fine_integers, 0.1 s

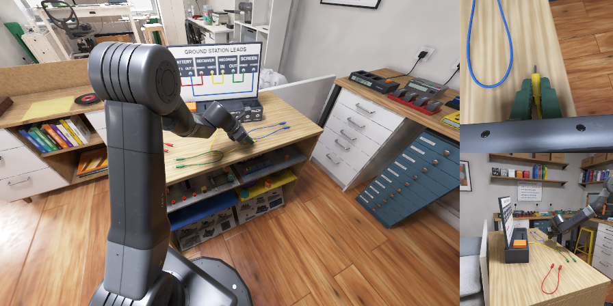R 83 -625 35, -44 -49 -75, -75 66 0, 10. Base. Head -60 45. Camera -129 -73 540, 36 -61 -71, -87 -50 0
8298,-62482,3517,10169,-22413,3755,1005,0,0,0,-10456,7840

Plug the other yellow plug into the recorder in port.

10351,-63053,4355,12465,-21454,4607,36,6,6,3,-10447,7836
